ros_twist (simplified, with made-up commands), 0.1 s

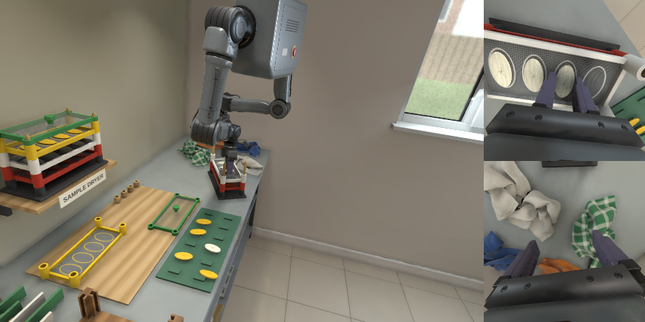R 339 -260 982, 0 0 -100, 57 82 0, 94. L 136 -41 904, 0 0 -100, -72 70 0, 31. Base. Camera -461 1052 1546, 39 -81 -43, -87 -48 11

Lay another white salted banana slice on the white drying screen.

right_twist: {linear: {x: 0.000, y: 0.000, z: 0.000}, angular: {x: 0.00, y: 0.00, z: 0.00}}
right_gripper: {position: 0.094}
left_twist: {linear: {x: 0.000, y: 0.007, z: -0.013}, angular: {x: 0.00, y: 0.00, z: 0.00}}
left_gripper: {position: 0.037}
cmd_vel: {linear: {x: 0.000, y: 0.000}, angular: {z: 0.00}}
